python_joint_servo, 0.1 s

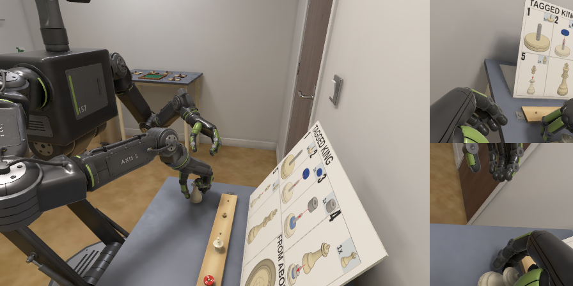R joints 69 46 -83 112 62 -53 19, 458 -89 30, 0 -1 -100, 65 76 -1, 36, tips 14 21 124, 24 73 126, 6 73 126, -10 40 65, -22 40 58. L joints 13 25 -18 127 40 -66 60, 448 58 96, 7 -78 -62, -100 -9 0, 42, tips 15 -19 124, 21 -75 125, 4 -75 125, -12 -76 122, -28 -78 109. Torso joints 414. Base. Camera 627 -681 481, -17 89 -43, 98 20 2
right.servo_j([1.213, 0.801, -1.444, 1.952, 1.084, -0.932, 0.340])
right.gripper.move(0.036)
right.move_thumb(0.014, 0.021, 0.124)
right.move_index(0.024, 0.073, 0.126)
right.move_middle(0.006, 0.073, 0.126)
right.move_ring(-0.010, 0.040, 0.065)
right.move_little(-0.022, 0.040, 0.058)
left.servo_j([0.230, 0.435, -0.312, 2.208, 0.695, -1.160, 1.055])
left.gripper.move(0.042)
left.move_thumb(0.015, -0.019, 0.124)
left.move_index(0.021, -0.075, 0.125)
left.move_middle(0.004, -0.075, 0.125)
left.move_ring(-0.012, -0.076, 0.122)
left.move_little(-0.028, -0.078, 0.109)
torso.move(0.414)
base.move(0.000, 0.000, 0.000)

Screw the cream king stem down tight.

right.servo_j([1.246, 0.789, -1.452, 1.814, 1.477, -0.885, -0.258])
right.move_thumb(0.015, 0.021, 0.124)
left.move_thumb(0.015, -0.018, 0.124)
left.move_index(0.021, -0.076, 0.125)
left.move_ring(-0.012, -0.077, 0.122)
left.move_little(-0.028, -0.077, 0.109)
